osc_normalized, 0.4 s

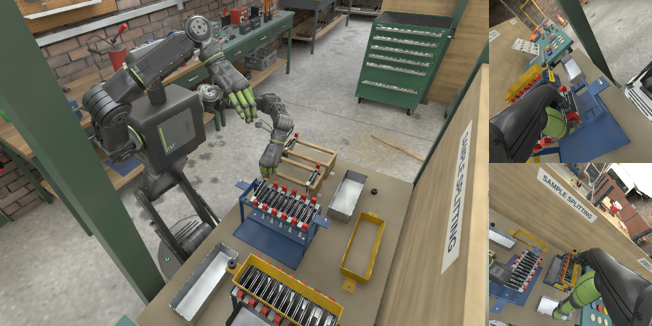R 427 9 624, 0 0 -100, 100 0 0, 96, tips 15 -12 123, 21 106 124, 4 106 125, -13 107 122, -28 104 102. L 417 169 235, 2 1 -100, -12 99 1, 3, tips 15 -33 124, 16 -58 126, 7 -45 62, -11 -43 56, -22 -42 51. Base. Camera 892 -489 1024, -50 55 -67, 77 64 -5

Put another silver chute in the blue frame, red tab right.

[0.000, 0.000, 0.000, 0.000, 0.000, 0.000, -1.00, 0.000, 0.000, 0.000, 0.000, 0.000, 0.000, 0.000, 0.000, 0.000, 0.000, 0.000, 0.000, 0.000, 0.000, 0.000, -0.001, 0.000, -0.080, 0.000, 0.000, 0.000, 1.00, 0.000, 0.000, 0.000, 0.000, 0.000, 0.000, 0.000, 0.000, 0.000, 0.000, 0.000, 0.000, 0.000, 0.000, 0.000, 0.000, 0.000, 0.000]
